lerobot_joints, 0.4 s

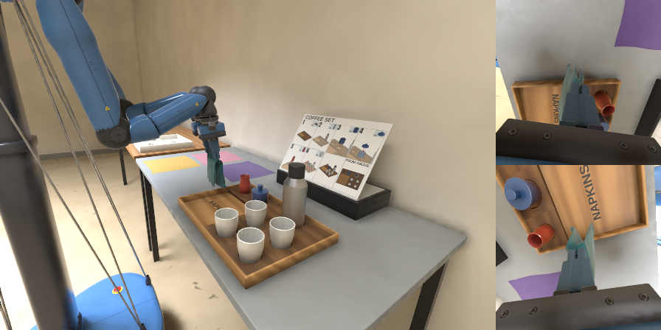R joints -7 6 109 -2 -107 -76, 489 -178 995, 15 -2 -99, -98 15 -15, 2. L joints -36 22 87 -4 -101 -63, 503 -75 994, 15 -2 -99, 98 -15 15, 3. Torso joints 807. Base. Camera 103 -987 1233, 53 80 -30, 84 -55 2
{"right_j1.pos": -6.6, "right_j2.pos": 5.9, "right_j3.pos": 109.2, "right_j4.pos": -2.4, "right_j5.pos": -106.8, "right_j6.pos": -75.7, "right_grip.pos": 2, "left_j1.pos": -36.3, "left_j2.pos": 22.1, "left_j3.pos": 86.5, "left_j4.pos": -4.3, "left_j5.pos": -100.9, "left_j6.pos": -63.4, "left_grip.pos": 3, "t1.pos": 806.9, "forward.pos": 0.0, "left.pos": 0.0, "turn_left.pos": 0.0}

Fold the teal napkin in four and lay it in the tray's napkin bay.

{"right_j1.pos": 3.4, "right_j2.pos": 7.2, "right_j3.pos": 107.4, "right_j4.pos": -0.2, "right_j5.pos": -104.9, "right_j6.pos": -89.7, "right_grip.pos": 4, "left_j1.pos": -41.9, "left_j2.pos": 29.2, "left_j3.pos": 74.8, "left_j4.pos": -6.0, "left_j5.pos": -96.4, "left_j6.pos": -53.2, "left_grip.pos": 2, "t1.pos": 806.9, "forward.pos": 0.0, "left.pos": 0.0, "turn_left.pos": 0.0}
